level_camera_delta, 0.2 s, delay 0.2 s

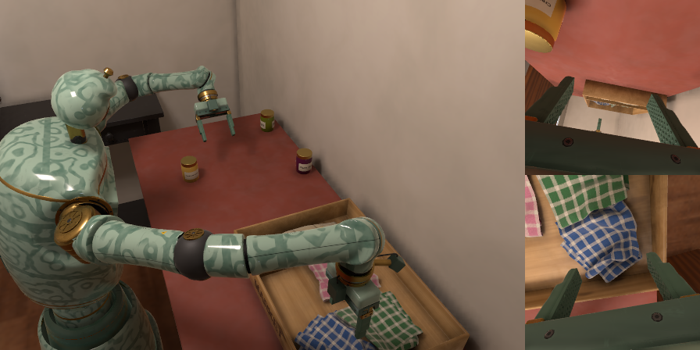R 166 750 530, 1 100 -2, 42 -2 -91, 80. L -155 770 1258, 27 67 -69, 93 -1 36, 90. Base. Camera 906, 0 60 80, 100 1 0

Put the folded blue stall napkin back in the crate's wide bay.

R496506494500518502500 L500500500 B500500500
